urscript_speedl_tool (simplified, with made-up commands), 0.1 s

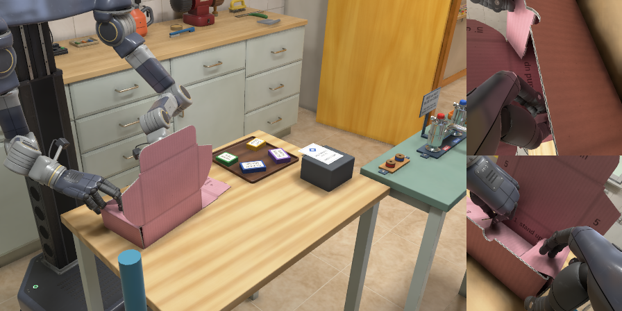R -309 682 964, 45 89 5, 85 -42 -31, 66, tips 15 7 124, 24 86 126, 7 90 125, -10 41 64, -22 40 57. L -130 711 1040, 63 75 -20, 30 1 95, 0, tips 14 -36 124, 24 -48 125, 6 -46 123, -10 -43 56, -22 -42 51. Base. Camera 741, 0 48 88, 100 -1 0

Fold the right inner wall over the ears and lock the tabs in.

right: speedl(in_tool([-0.023, -0.011, -0.007, 0.12, 0.07, -0.39]), a=5)
right: rq_move(79)
right: set_thumb([0.000, 0.000, 0.000])
right: set_index([0.000, 0.000, 0.000])
right: set_middle([0.000, 0.000, 0.000])
right: set_ring([0.000, 0.000, 0.010])
right: set_little([0.000, 0.000, 0.000])
left: speedl(in_tool([0.000, 0.000, 0.000, 0.00, 0.00, 0.00]), a=5)
left: rq_move(253)
left: set_thumb([0.000, 0.000, 0.000])
left: set_index([0.000, 0.000, 0.000])
left: set_middle([0.000, 0.000, 0.000])
left: set_ring([0.000, 0.000, 0.000])
left: set_little([0.000, 0.000, 0.000])
set_base([0.000, 0.000, 0.00])
